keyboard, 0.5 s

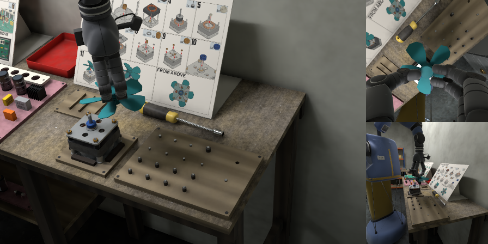R -196 614 907, 1 100 0, 25 -1 -97, 20, tips 0 -24 159, 15 20 161, -15 18 160. Camera 766, -5 62 79, 100 7 0

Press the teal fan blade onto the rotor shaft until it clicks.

> a54 f10 s4 x15
